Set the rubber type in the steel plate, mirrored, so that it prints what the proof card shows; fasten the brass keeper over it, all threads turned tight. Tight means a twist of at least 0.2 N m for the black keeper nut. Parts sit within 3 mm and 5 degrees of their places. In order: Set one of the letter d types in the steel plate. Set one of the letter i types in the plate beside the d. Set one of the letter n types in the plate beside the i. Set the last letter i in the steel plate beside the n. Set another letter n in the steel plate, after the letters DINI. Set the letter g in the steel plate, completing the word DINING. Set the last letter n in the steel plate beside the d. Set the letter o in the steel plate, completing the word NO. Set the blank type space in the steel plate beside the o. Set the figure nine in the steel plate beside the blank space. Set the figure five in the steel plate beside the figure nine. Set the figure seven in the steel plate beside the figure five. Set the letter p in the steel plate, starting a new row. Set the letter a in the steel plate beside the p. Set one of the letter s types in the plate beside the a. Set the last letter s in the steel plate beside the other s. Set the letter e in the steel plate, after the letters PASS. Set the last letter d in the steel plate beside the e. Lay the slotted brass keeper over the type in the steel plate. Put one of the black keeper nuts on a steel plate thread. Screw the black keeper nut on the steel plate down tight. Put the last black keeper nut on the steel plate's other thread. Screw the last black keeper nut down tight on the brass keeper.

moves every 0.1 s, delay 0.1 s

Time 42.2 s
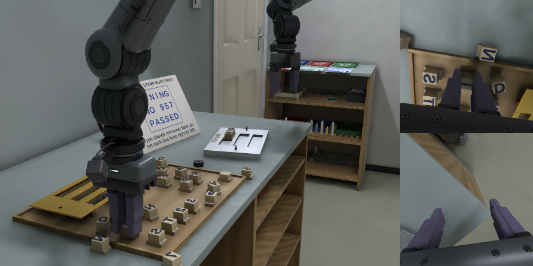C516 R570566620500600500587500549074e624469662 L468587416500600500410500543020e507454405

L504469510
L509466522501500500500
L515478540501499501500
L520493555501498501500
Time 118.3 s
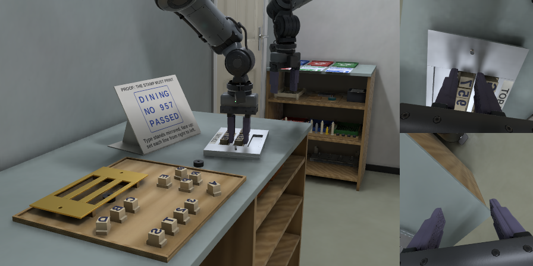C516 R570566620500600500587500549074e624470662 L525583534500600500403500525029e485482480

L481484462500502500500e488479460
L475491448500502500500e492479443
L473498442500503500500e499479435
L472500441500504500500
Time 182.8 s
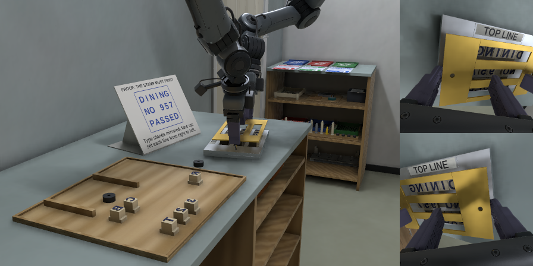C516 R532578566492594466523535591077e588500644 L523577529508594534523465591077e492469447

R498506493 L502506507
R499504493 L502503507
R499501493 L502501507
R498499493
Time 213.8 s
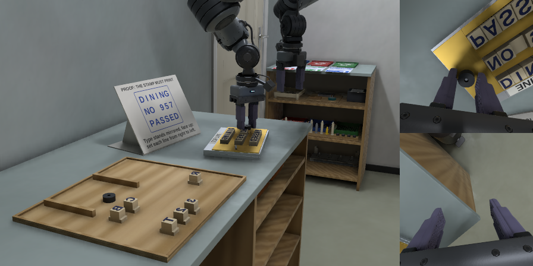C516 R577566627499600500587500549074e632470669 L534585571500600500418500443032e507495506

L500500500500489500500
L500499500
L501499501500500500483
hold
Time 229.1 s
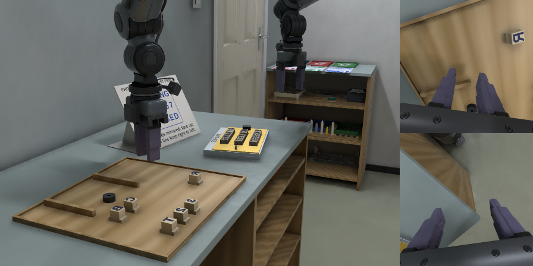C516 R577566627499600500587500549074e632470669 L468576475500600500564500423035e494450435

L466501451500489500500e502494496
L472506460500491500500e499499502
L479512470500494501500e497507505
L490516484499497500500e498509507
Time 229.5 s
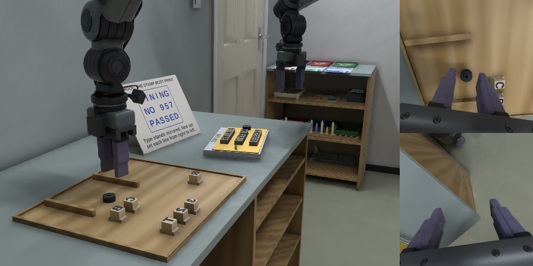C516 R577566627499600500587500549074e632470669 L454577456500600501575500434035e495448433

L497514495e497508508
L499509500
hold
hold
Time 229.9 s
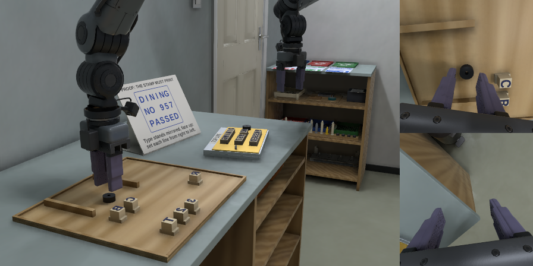C516 R577566627500600500587500549074e632470669 L452582453501600500576500435035e494452436

hold
L500501501500498501500
L500502500500496501500
L500502499500494500500e503507496
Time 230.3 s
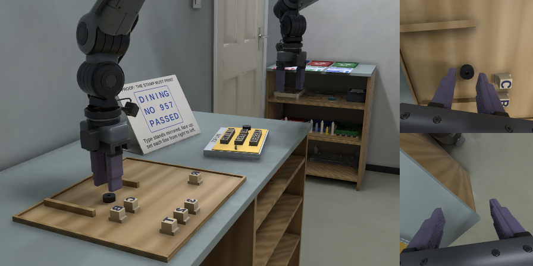C516 R577566627500600500587500549074e631470669 L452583453500600500578500437035e494452435

L500502499500493500500
L500503499500491500500
L500503500500489500500
L500503501500490500500
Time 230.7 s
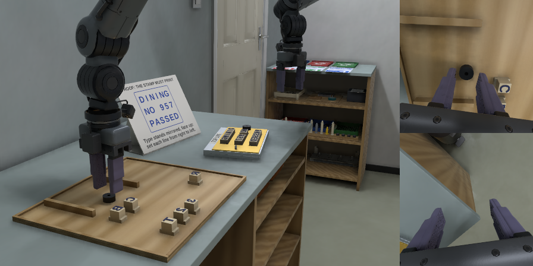C516 R577566627500600500587500549074e632470669 L452584453500600500585500447035e495454434

L500504500500491500500
L500507500500494500500
L500510500500497500500
L500510500
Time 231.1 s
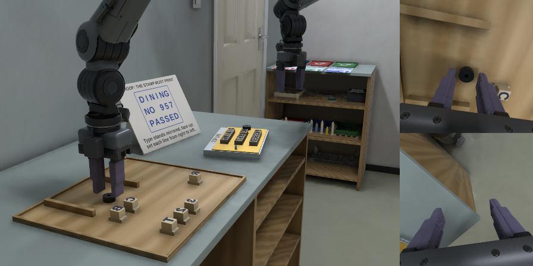C516 R577566627500600500587500549074e632470669 L452586453500600500590500457035e495456435

L500508500
hold
L500501500
L500500500500500500480
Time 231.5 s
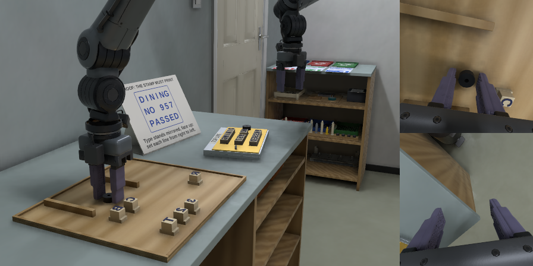C516 R577566627500600500587500549074e632470669 L452589453500600500591500458035e494458437

hold
hold
hold
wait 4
L500491500
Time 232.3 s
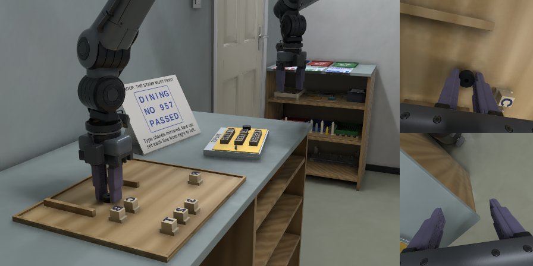C516 R577566627500600500587500549074e632470669 L452589453500600500591500458025e494458437

L501480501500498500500
L504470504500491500500
L510467510500482500500e512486478
L517478518500473500500e512496482
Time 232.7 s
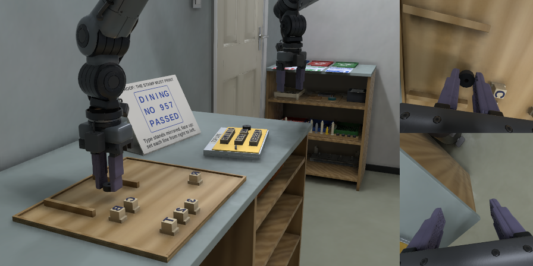C516 R577566627499600500587500549074e632470669 L453581454500600500593500463025e496453432

L523493523500466499500e509502490
L525500525500463499500e504504496
L522501523500462500500e502503498
L520500520500462500500e502503498
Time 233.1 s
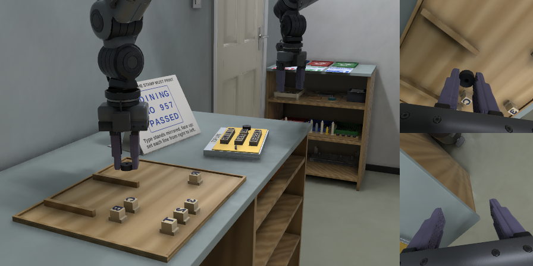C516 R577566627500600500587500549074e632470669 L462575463500600500599500510025e500453427

L520500520501462500500
L519501520501462500500
L518501518500462500500
L517500518500463500500
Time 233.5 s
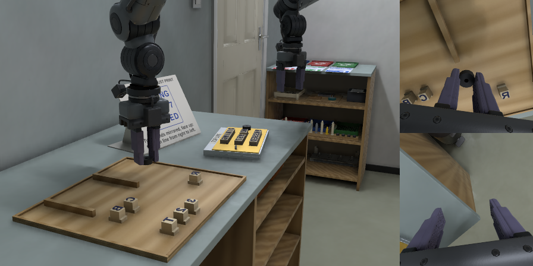C516 R577566627500600500587500549074e632470669 L471575472500600500578500563025e501455426

L516500518500463500500
L517500517500462499500
L516500517500462499500e497504505
L516500516500462500500e497505506
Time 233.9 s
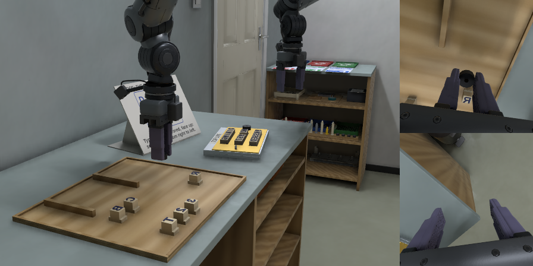C516 R577566627500600500587500549074e632470669 L478575480500600500532500595025e501458427

L516500516500462500500e498506505
L516501516500462500500e498508506
L516500516500462500500e498508506
L516500516500462500500e498508506
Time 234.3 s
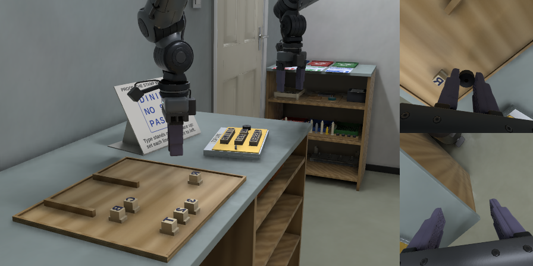C516 R577566627500600500587500549074e631470669 L485576487500600500475500597025e499460430

L516500516500462500500e497508508
L515500517500462500500
L515500517500462499500
L516500517500462499500
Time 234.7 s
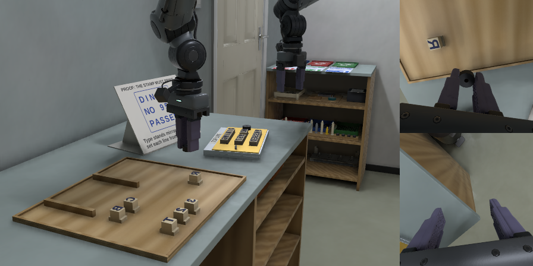C516 R577566627500600500587500549074e631470669 L492576494500600500426500568025e498464433

L517500517500462500500
L517500517500462500500
L517500518500462500500
L518500518500462500500e497511514
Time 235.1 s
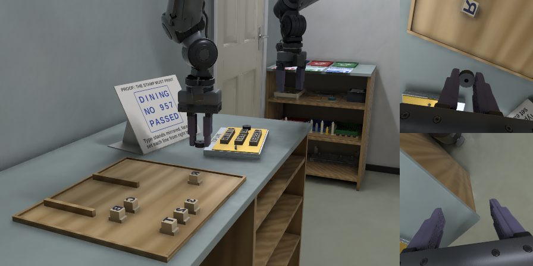C516 R577566627500600500587500549074e631470669 L500576501500600500401500516025e498469437

L519501519500462500500e496511516
L519501520500462500500
L520500521500462500500e496513520
L522500522500463500500e496512522
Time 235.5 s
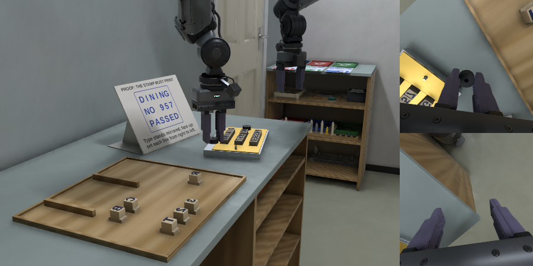C516 R577566627500600500587500549074e631470669 L508576510500600500408500460025e497475443

L522500523500465500500e498515523
L521500522500469500500e500516522
L519500519500475499500e500514520
L514500514500482500500
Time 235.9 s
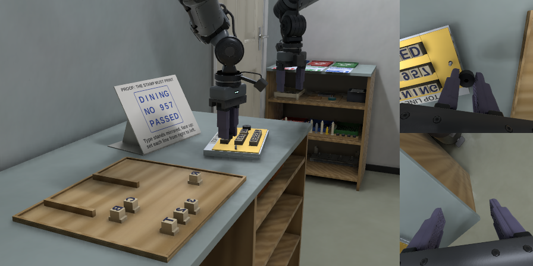C516 R577566627500600500587500549074e631470669 L517576519500600500440500420025e496481453

L509500510500489500500
L505500506500494500500
L502500501500498500500
hold
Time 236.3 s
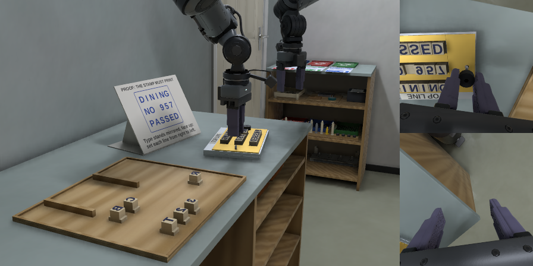C516 R577566627500600500587500549074e632470669 L522576524500600500457500410025e496485459

hold
L499507500
L499514499
L500515499
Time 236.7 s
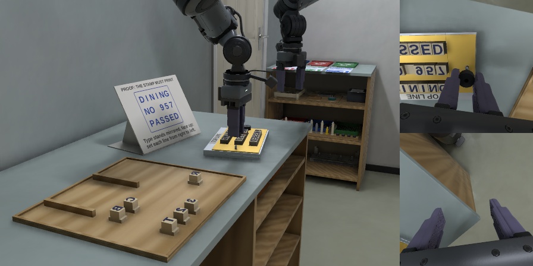C516 R577566627500600500587500549074e632470669 L522577524500600500457500410025e496485458

L500511499
L501508500
L500506500
L500505500
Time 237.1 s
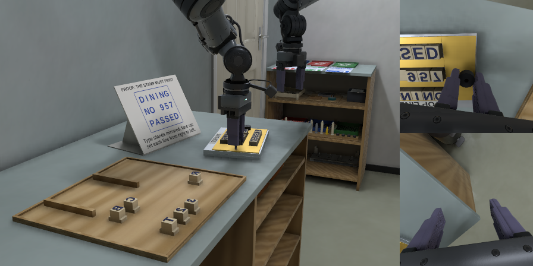C516 R577566627500600500587500549074e632470669 L522582524500600500457500410025e498487458

L500504500
L500504500
L500503500
L500502500
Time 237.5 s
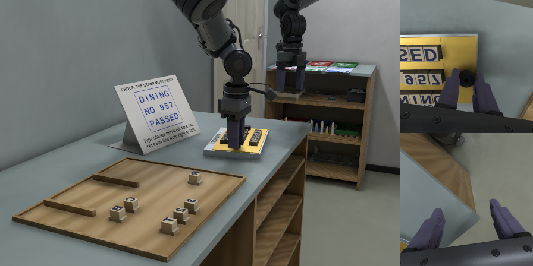C516 R577566627500600500587500549074e632470669 L522584524500600500457500410025e498488458

hold
hold
L500502500500524500500
L500502500500547500500e492490507
L500502500500556500500
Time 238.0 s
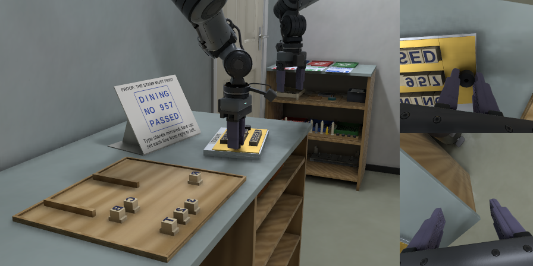C516 R577566627500600500587500549074e631470669 L522584524500600500445500417025e498487459

L500502499500557500500
L500502499500557500500e491489509
L500502499500557500500
L500502499500558500500
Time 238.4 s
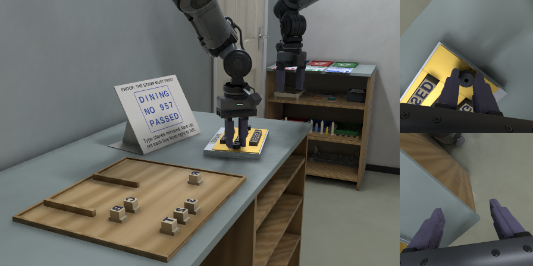C516 R577566627500600500587500549074e632470669 L522584524500600500401500486025e494482462

L500502499500558500500e491488512
L500502499500557500500
L500502499500557501500
L500502499500557501500e493487514
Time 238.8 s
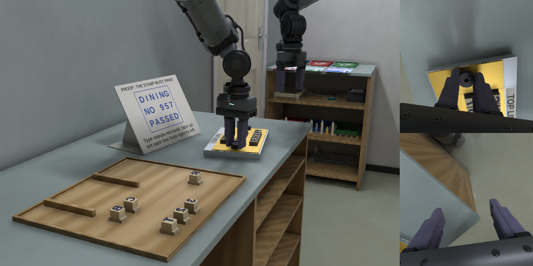C516 R577566627499600500587500549074e632470669 L522584524501600500425500566025e490477467

L500502499500557500500
L500502500500557500500
L500502500500557501500e496493511
L500502500500558501500e498497505
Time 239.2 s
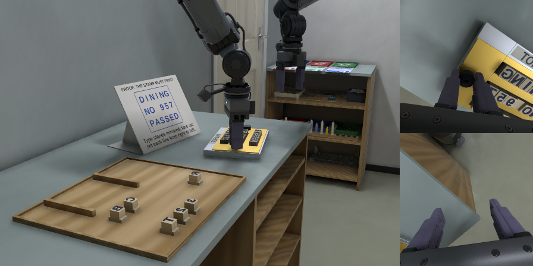C516 R577566627500600500587500549074e631470669 L522584524500600500501500600025e487472472

L500501500500557500500e500500501
L500501500500557500500e500500500
L500502500500557500500e500500501
L500502500500557500500e500500501
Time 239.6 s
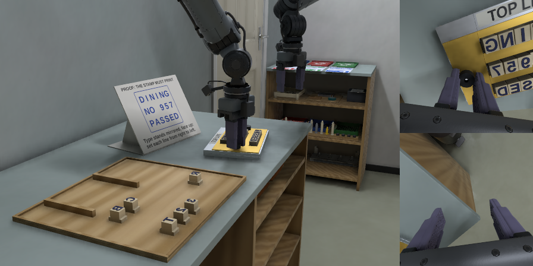C516 R577566627500600500587500549074e631470669 L522584524500600500576500565025e487471474

L500502500500557500500e500501500
L500502500500558500500e501502499
L500502500500558500500e501502498
L500502500500557500500e500500502
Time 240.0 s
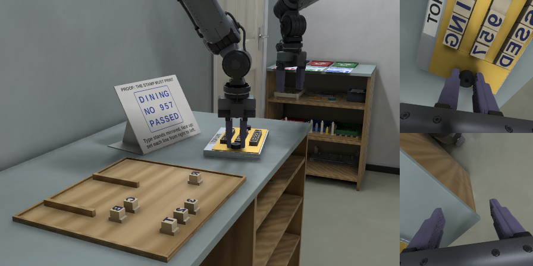C516 R577566627500600500587500549074e632470669 L522584524500600500599500485025e487471474

L500502500500557500500e500501500
L500502500500557500500
L500502500500553500510
L500502500500533500507
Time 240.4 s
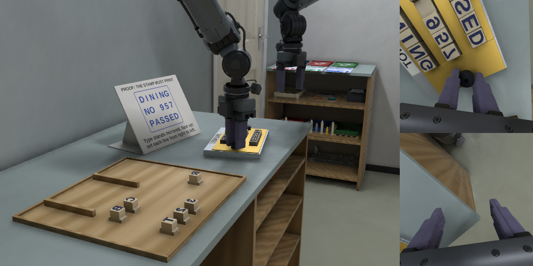C516 R577566627500600500587500549074e632470669 L522584524500600500553500415025e486470475

L500501500500512500500
hold
L500501500
hold
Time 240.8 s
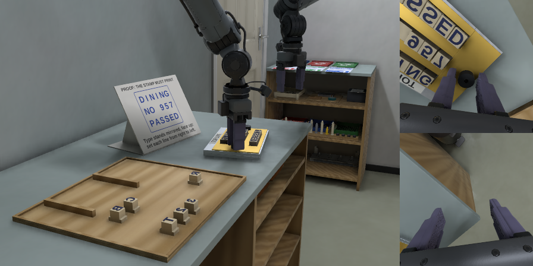C516 R577566627500600500587500549074e631470669 L522585524500600500526500403034e485468477

hold
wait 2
L500500500500477500500
L500500500500453500500
L500500499500444500500
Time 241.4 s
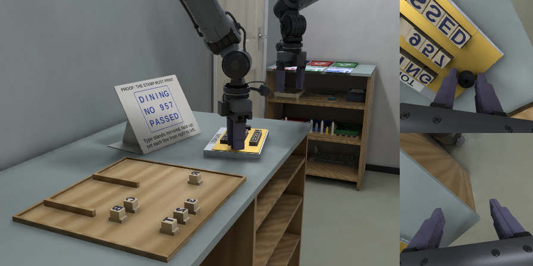C516 R577566627500600500587500549074e632470669 L522585524500600500539500408032e486469476

L500500500500443500500
L500500500500443500500
L500500500500444500500
L500500500500444501500
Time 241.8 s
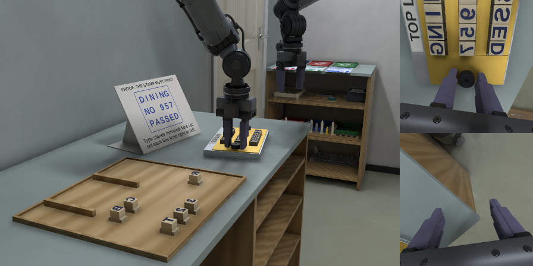C516 R577566627500600500587500549074e632470669 L522585524500600500595500469032e489475469

L500500501500443500500
L500501500500443500500
L500501500500444500500
L500500500500444500500e507509493
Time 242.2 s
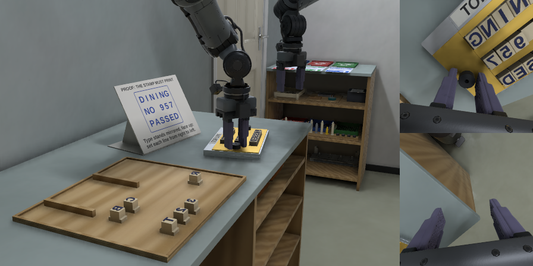C516 R577566627500600500587500549074e632470669 L522585524500600500585500552032e493481463

L500500500500443500500
L500500500500443500500
L500500500500444500500
L500500500500444500500
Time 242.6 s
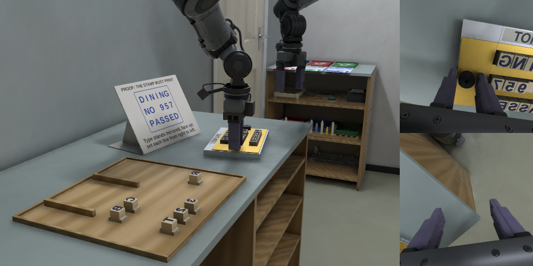C516 R577566627500600500587500549074e631470669 L522585524500600500517500599032e496486460

L500500500500443500500
L500500500499443500500e507508496
L500500500500444500500
L500500501500444500500
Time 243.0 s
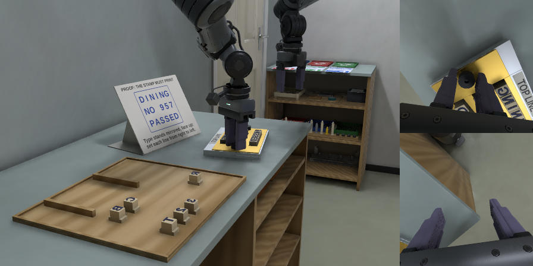C516 R577566627500600500587500549074e632470669 L522585523500600500436500577032e501490457

L501501499500444500500
L500500500500443500500
L500500500500443500500e507508497
L500500501500443500500
